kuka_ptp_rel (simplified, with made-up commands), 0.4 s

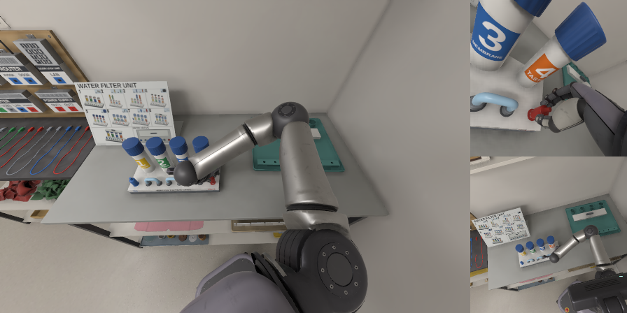R joints 105 36 60 120 -112 -96 144, 439 -124 75, 0 -1 -100, 51 -86 1, 15, tips 12 24 104, 19 51 105, 6 53 106, -8 36 47. Torso joints 707. Base. Head -31 52. Camera 116 -40 614, 53 -32 -78, -51 -86 0

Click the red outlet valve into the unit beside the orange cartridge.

PTP_REL {A1 -0.72, A2 -0.30, A3 -0.63, A4 -0.39, A5 -0.76, A6 0.63, A7 0.43}
GRIP(0.4)
SET_thumb({thumb_x 2.4, thumb_y 17.7, thumb_z -9.5})
SET_index({index_x -1.3, index_y -9.1, index_z -3.9})
SET_middle({middle_x -0.9, middle_y -9.6, middle_z -5.1})
SET_ring({ring_x 0.0, ring_y 0.0, ring_z 1.1})
